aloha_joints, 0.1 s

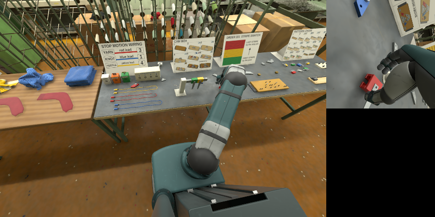R joints 38 62 60 23 -45, 639 -468 57, -18 -40 -90, 98 -5 -17, 54, tips 15 12 125, 21 81 125, 4 81 125. Torso joints 619. Base. Camera 10 162 758, 55 -9 -83, -16 -99 0
[0.662, 1.090, 1.040, 0.401, -0.783, 0.56, 0.015, 0.012, 0.125, 0.021, 0.081, 0.125, 0.004, 0.081, 0.125, 0.619, 0.000, 0.000, 0.000]

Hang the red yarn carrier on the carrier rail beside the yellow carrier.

[0.665, 1.116, 0.998, 0.426, -0.755, 0.56, 0.015, 0.012, 0.125, 0.021, 0.081, 0.125, 0.004, 0.081, 0.125, 0.618, 0.000, 0.000, 0.000]
